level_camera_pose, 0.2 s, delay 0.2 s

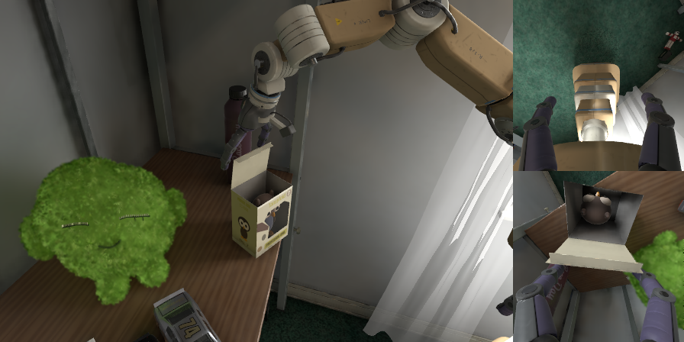R -19 404 653, -24 95 20, -64 0 -77, 105, tips 0 -61 146, 0 60 147. L 392 419 215, 0 100 0, -45 0 89, 126, tips 0 75 146, 0 -74 147. Camera 1394, 1 57 82, 100 -2 0
R495601413476595520436500423105t500500500i500500500 L598605304500600500455500589126t500500500i500500500

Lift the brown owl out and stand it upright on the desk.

R495598414476595521436500424095t500507501i500493501
